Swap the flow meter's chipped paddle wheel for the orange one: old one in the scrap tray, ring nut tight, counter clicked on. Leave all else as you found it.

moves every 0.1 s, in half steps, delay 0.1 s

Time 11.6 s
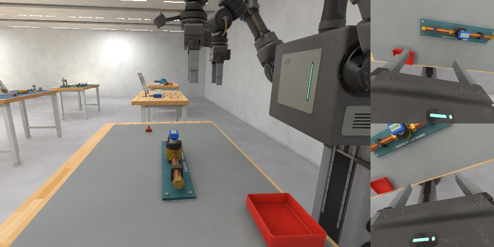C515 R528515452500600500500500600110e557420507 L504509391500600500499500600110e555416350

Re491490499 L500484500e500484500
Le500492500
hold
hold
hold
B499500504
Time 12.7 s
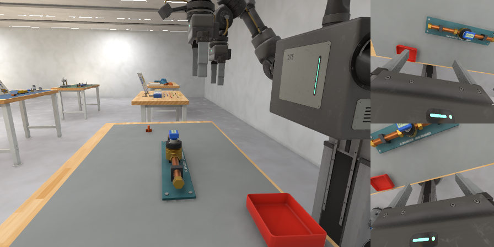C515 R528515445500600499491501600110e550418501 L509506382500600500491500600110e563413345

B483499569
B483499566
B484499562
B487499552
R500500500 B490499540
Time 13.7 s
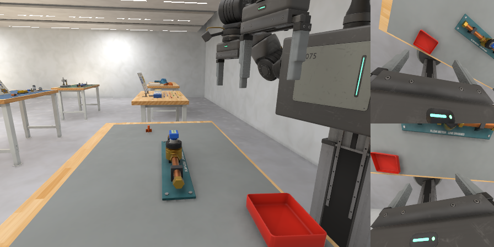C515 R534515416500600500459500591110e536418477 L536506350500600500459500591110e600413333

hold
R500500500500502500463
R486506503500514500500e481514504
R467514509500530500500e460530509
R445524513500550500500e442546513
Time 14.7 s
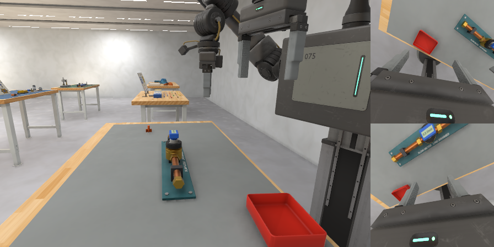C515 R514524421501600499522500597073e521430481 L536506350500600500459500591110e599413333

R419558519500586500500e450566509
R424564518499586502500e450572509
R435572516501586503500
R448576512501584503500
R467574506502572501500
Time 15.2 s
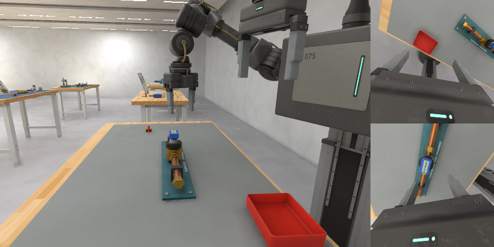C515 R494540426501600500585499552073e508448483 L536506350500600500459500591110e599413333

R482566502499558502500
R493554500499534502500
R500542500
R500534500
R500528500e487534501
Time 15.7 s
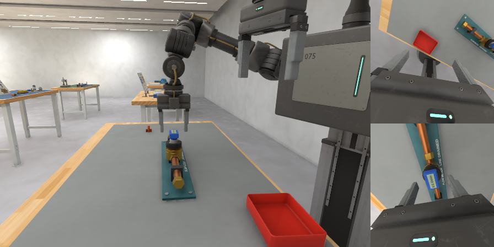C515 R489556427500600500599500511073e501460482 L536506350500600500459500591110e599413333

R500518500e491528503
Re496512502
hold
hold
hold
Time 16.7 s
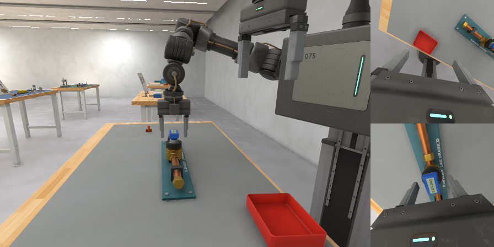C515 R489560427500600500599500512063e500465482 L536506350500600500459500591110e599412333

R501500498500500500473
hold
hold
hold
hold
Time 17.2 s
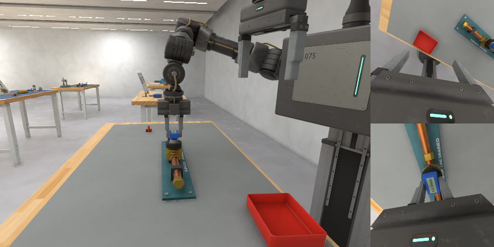C515 R489560427500600500599500512033e500465482 L536506350500600500459500591110e599412333

hold
hold
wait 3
R502486501
R502474501
R503462499
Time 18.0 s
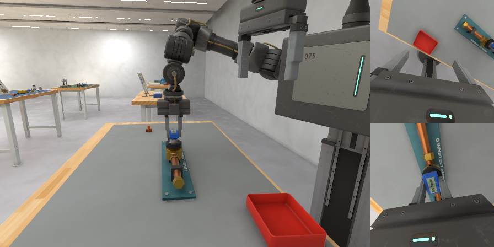C515 R489560427501600500599500512031e500465482 L535506350500600500459500591110e599413333

R508456498
R525472495
R541494490
R561516482
R579534477
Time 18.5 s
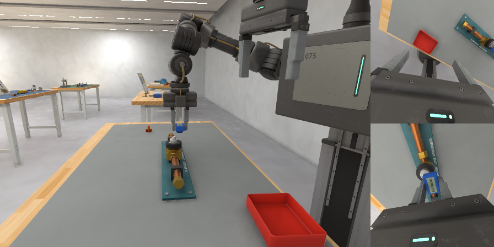C515 R495554426500600500599500512031e501461482 L536506350500600500459500591110e599412333

R585552479
R580566480e482536449
R559578485e482548449
R538580490
R518566495
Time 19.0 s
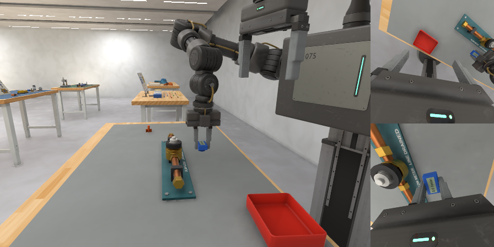C515 R514571421500600500599500512031e497469471 L536506350500600500459500591110e599413333

R506546499
R502522501
R502506501
hold
hold
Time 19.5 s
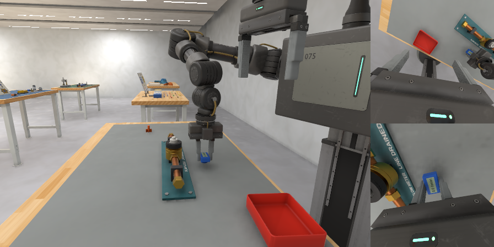C515 R516579420500600500599500512031e495478468 L536506350500600500459500591110e599413333

R500508500
R500518500
R500520500
R500514500
R500508500
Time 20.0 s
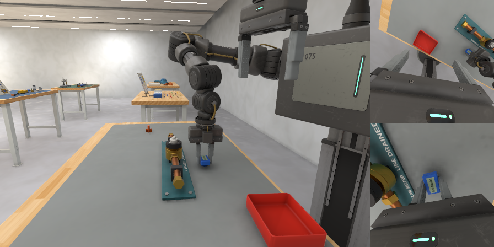C515 R516582420500600500599500512031e494480467 L536506350500600500459500591110e599413333

R500506500500500500518
hold
hold
hold
hold
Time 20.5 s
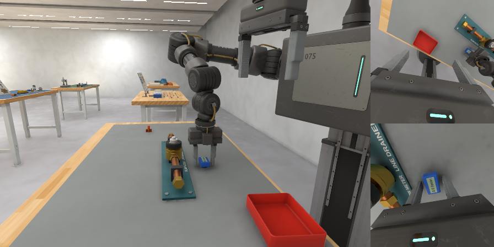C515 R516583420500600500599500512049e494481467 L536506350500600500459500591110e599413333

hold
R500480500
R500460500500504500523
R500448500500526500500
R497446501500550500500e513454506
R492446502502572501500e511454512
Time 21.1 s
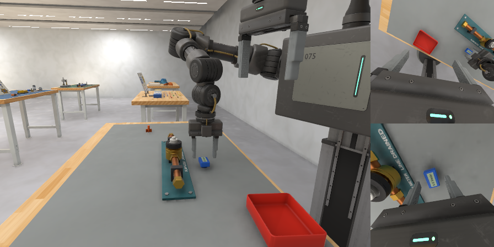C515 R516575420500600500600500499067e495476469 L536506350500600500459500591110e599413333

R485448504500588500500e514458519
R478454507500592500500
R473456508500596500500
R467460509500594500500
R463464508500594500500
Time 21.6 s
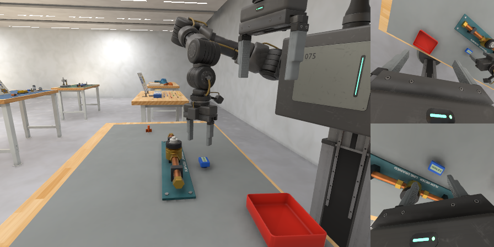C515 R510562422500600500568500426072e498466474 L536506350500600500459500591110e599413333

R457466509500594500500e510482524
R456472511502594501500e508484520
R454478514502594501500e505492521
R452486513500594500500e502502518
R449496514500594500500e499510516
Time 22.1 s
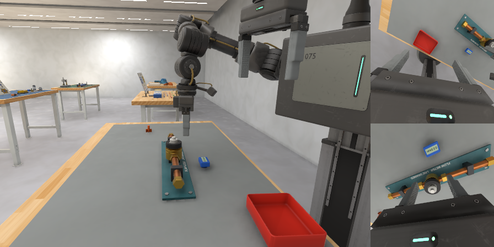C515 R499555425500600500487500401072e500462481 L536506350500600500459500591110e599413333

R454506514500592500500e496516509
R464522509500586500500e494522505
R477536506502576501500
R488546504502546501500
R496548502
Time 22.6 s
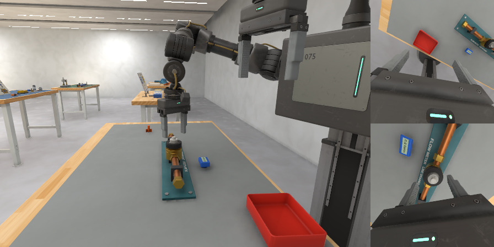C515 R489560428500600501421501438072e499467483 L536506350500600500459500591110e600413333

R500546500
R500536500
R500520500
hold
hold
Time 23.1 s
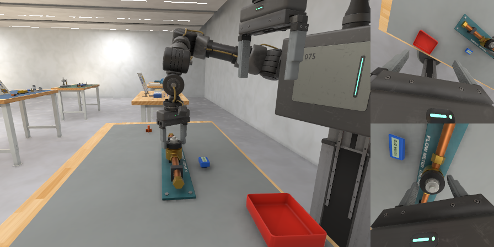C515 R489569428500600501420501440072e497474482 L536506350500600500459500591110e600413333

hold
hold
R500500500500500500476
hold
hold
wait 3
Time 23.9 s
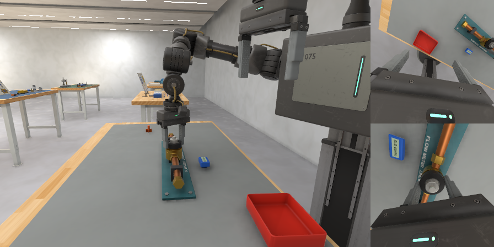C515 R489569428500600501420500440057e497474482 L536506350500600500459500591110e600413333

R502500501500496500500
R502500501500480500500
R502500501500460500500
R502500501500430500500e502488497
R502500501498404499500
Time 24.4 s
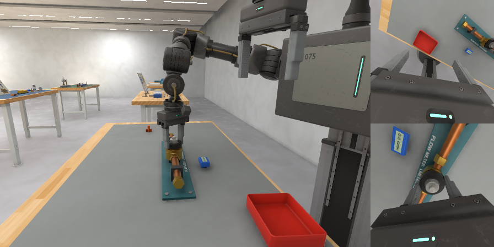C515 R489569428500600501434500425057e497474482 L536506350500600500459500591110e600413333

R502500501500394500500
R502500501500392500500
R502500501500390500500e503484495
R502500501500390500500
R502500501500392500500
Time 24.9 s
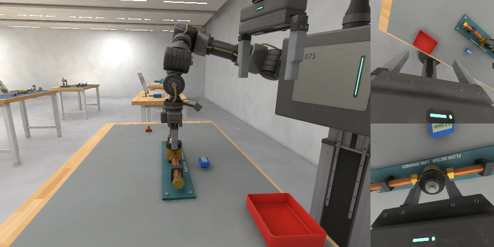C515 R489569428500600500525500403057e498471481 L536506350500600500459500591110e600413333

R502500501501392498500e499504502
R502500501501390498500
R502500501500392500500
R502500501500392500500
R502500501501392498500e499500497
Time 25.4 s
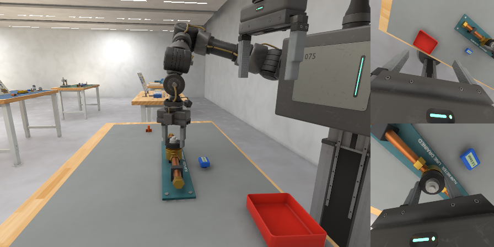C515 R489569427500600500595500469057e498470481 L536506350500600500459500591110e600413333

R502500501501392498500e498506503
R502500501500394500500
R502500501500392500500
R502500501501392498500
R502500501501392498500
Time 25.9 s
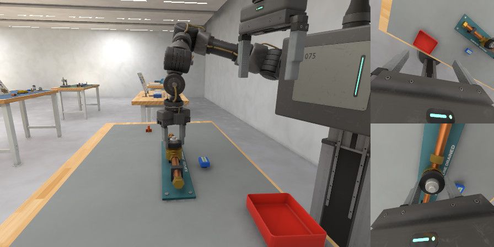C515 R489569427500600500578500563057e498470481 L536506350500600500459500591110e599413333

R502500501501398498500e504484491
R501500503501436498500
hold
hold
hold
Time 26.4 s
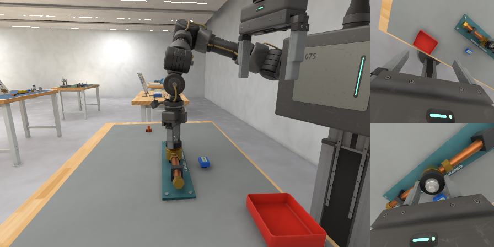C515 R489569428500600500530500595057e499468480 L536506350500600500459500591110e600413333

R500500500501504498511
R500502500501514498500
R500502500500552500500
R500500500502590501500
R500500500500610500500
R500498500500614500500e498508503
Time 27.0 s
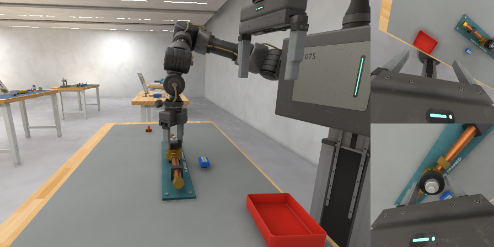C515 R489569428500600500561500579068e498469480 L536506350500600500459500591110e600413333

R500500500500612500500
R500500500500612500500
R500500500500614500500
R501498498500614500500e499506502
R500500500500612500500
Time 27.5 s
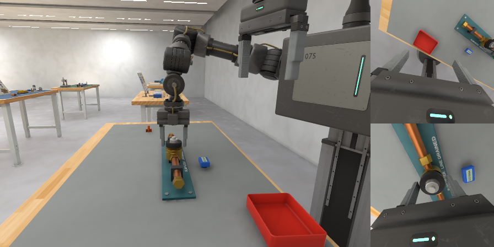C515 R489569428500600500599500487068e497473482 L536506350500600500459500591110e599413333

R500500500500612500500
R500500500500612500500
R500500500500612500500
R500500500500612500500e499508502
R500500500502610501500
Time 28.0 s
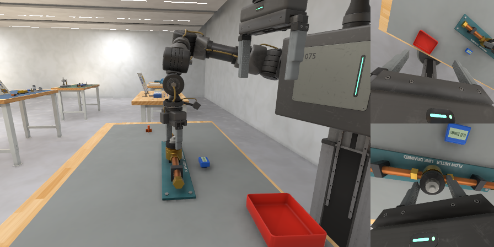C515 R489569428500600500539500408068e497476483 L536506350500600500459500591110e599413333

R501498498502610501500
R501500498500612500500e500498500
R502500501500612500500e502488497
R502500501500612500500
R500500500500612500500
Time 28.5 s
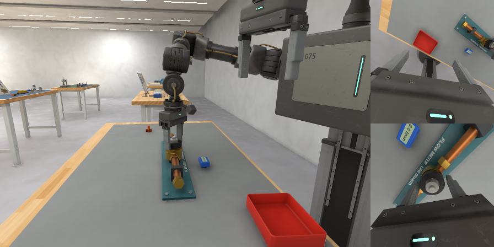C515 R489569428500600500441500420068e497476483 L536506350500600500459500591110e599413333

R500500500500610500500e499506502
R500500500500612500500e502488494
R501500498500614500500
R501500498500612500500e500500500
R500500500500612500500
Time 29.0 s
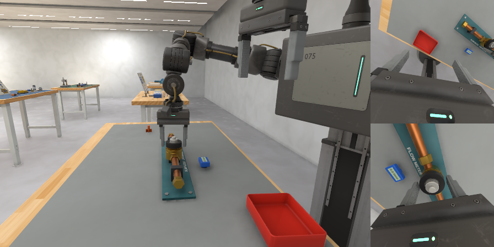C515 R489569428500600500401500510068e497477483 L536506350500600500459500591110e599413333

R499498502500612500500
R501500503500604500480
R500500500500568500500
R501500498500520500500e501494496
R500498500500460500500
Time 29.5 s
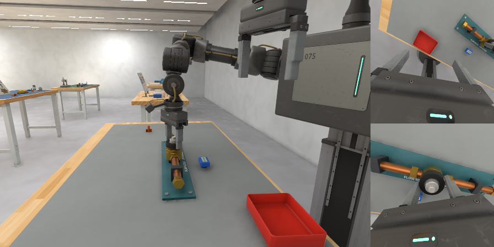C515 R489569428500600500447500585057e496479484 L536506350500600500459500591110e600413333

R500498500500412500500
R500498500500390500500
R500498500500386500500e502486494
R500498500500386500500
R501498498500388500500
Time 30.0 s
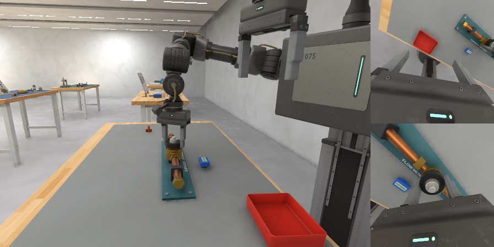C515 R489569428500600500404500528056e497477483 L536506350500600500459500591110e599413333

R501498498500386500500e503486492
R501498498500386500500
R501498498500386500500
R501498498500386500500e502488497
R501498498500388500500
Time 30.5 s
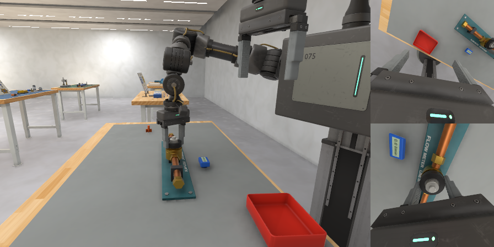C515 R489569428500600500428500431056e497474482 L536506350500600500459500591110e599413333

R503498499500386500500e503484495
R503498499500386500500
R503498499500386500500
R503498499500386500500
R502498501500386500500e500500500
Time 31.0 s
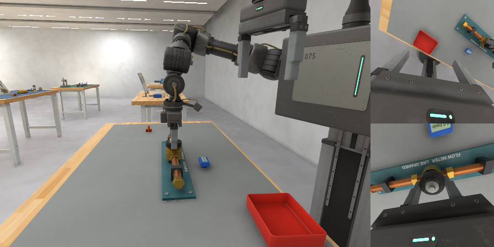C515 R488569428500600500523500403056e498470481 L536506350500600500459500591110e599413333

R502498501501388498500
R502498501501386498500
R502498501500386500500
R502498501500386500500e499506504
R502500501500386500500
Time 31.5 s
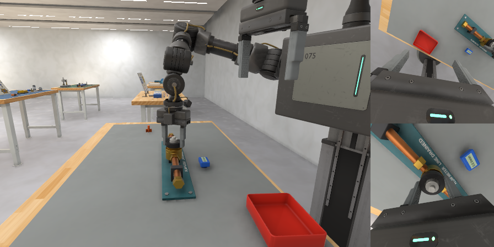C515 R489569427500600500596500472056e498469480 L536506350500600500459500591110e599412333

R502500501500388500500
R502500501500386500500
R500500500500388500500e499504502
R500500500500386500500
R499500502500394500500
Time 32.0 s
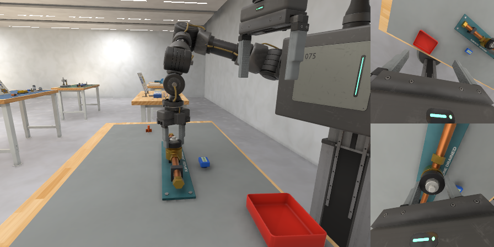C515 R489569427500600500573500569056e498470481 L536506350500600500459500591110e599413333

R499500502500432500500
R499500502500476500500
hold
hold
R500500500500504500512
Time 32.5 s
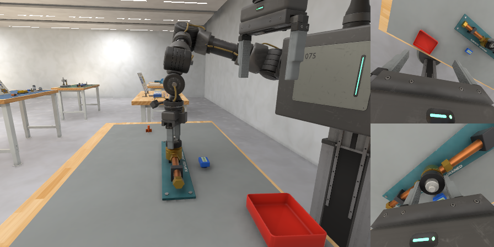C515 R489569427500600500530500595056e498469481 L536506350500600500459500591110e599412333

R500500500500514500500
R499500502500552500500
R500500500500590500500
R500500500500608500500
R500500500500612500500
